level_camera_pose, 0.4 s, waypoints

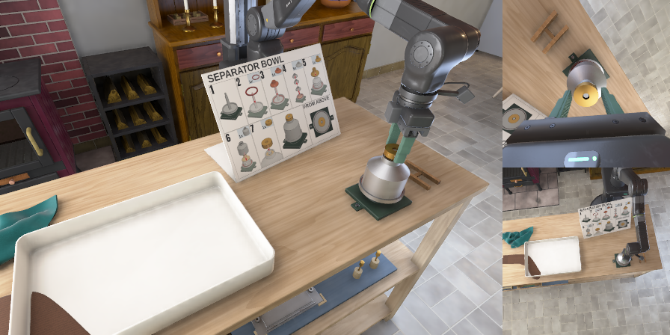R 332 413 558, 0 100 1, -8 1 -100, 56. Base. Camera 574, 0 64 77, 100 0 0
R583603389500600501492501400056 B500500500

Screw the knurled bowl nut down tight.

R583603389499600500572501431056 B500499500
